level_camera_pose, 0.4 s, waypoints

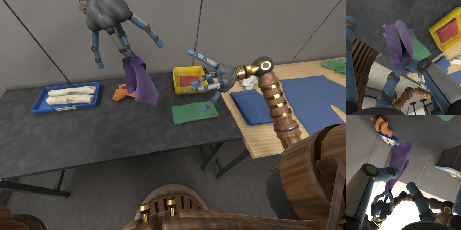R 103 430 481, -94 35 -1, -11 -33 -94, 30, tips 0 -25 179, 146 0 157, 0 24 179, -146 0 158. L -159 268 467, 23 97 5, -20 0 98, 0, tips 0 8 180, 117 0 176, -1 -11 180, -117 0 176. Base. Head -10 54. Camera 648, 0 81 58, 100 0 0
R526607370406535499489467406030t500500500i500500500m500500500r500500500 L460567367523597505480500598000t500500500i500500500m500500500r500500500 B500500500 E500500

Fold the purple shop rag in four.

R520608369403523489508486401030 L456559360530595505482500598000t500492495i501500500m501512494r499500500
